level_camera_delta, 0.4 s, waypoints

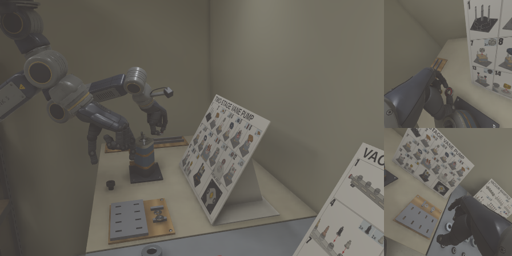R -188 257 677, -1 100 0, 97 1 23, 47, tips 15 5 125, 15 89 125, 6 43 74, -10 40 66, -22 39 60. L -125 328 1086, 1 100 -1, -36 -1 -93, 11, tips 17 -28 107, 18 -64 108, 6 -45 64, -10 -43 57, -22 -42 52. Base. Camera 1308, -1 27 96, 100 2 0

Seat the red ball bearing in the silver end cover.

R500500500500500500499t500500500i500501500m500500500r500500499l500500500 L450478452501531500489t500495497i501507497m500500500r500500500l500500500 B500500500
